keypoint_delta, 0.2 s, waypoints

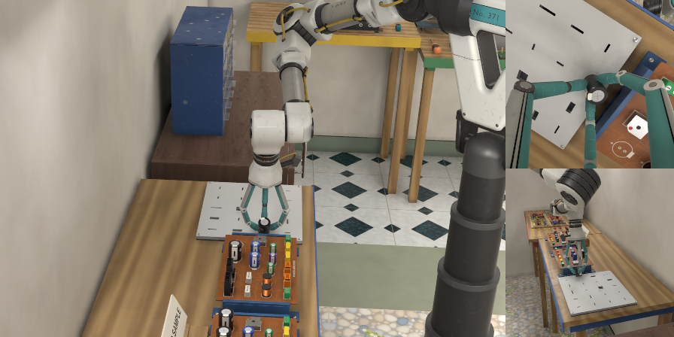R 51 1003 1674, 1 98 22, -4 22 -97, 20, tips 0 -10 196, 18 8 199, -16 10 200. Base. Camera 1033, 1 45 89, 100 -2 0

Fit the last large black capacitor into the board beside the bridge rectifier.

R501491527500513490496499418t500532485i447481471m551469467 B500500500
